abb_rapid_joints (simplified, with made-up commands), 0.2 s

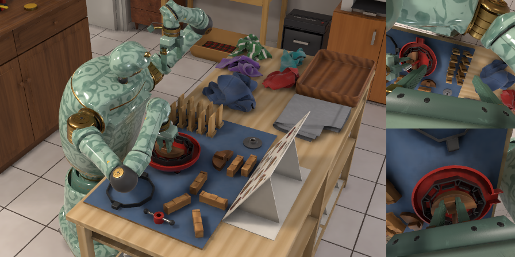R joints 104 31 -59 130 -125 129 143, 411 -78 90, 0 21 -98, -100 0 0, 24. L joints 160 38 -70 110 -94 152 -149, 311 158 330, 0 0 -100, 0 100 0, 110. Torso joints 116. Base. Camera 1235 -1454 1297, -37 73 -57, 89 46 1
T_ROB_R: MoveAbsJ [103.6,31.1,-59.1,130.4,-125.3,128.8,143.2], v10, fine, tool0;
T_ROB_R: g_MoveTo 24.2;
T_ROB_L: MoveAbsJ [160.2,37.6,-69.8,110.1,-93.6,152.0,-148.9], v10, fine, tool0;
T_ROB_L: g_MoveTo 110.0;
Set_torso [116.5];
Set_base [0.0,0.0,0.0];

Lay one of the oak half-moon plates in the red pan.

T_ROB_R: MoveAbsJ [102.7,31.6,-59.4,131.0,-125.9,128.3,143.4], v30, fine, tool0;
T_ROB_R: g_MoveTo 0.5;
Set_base [0.2,0.0,0.0];
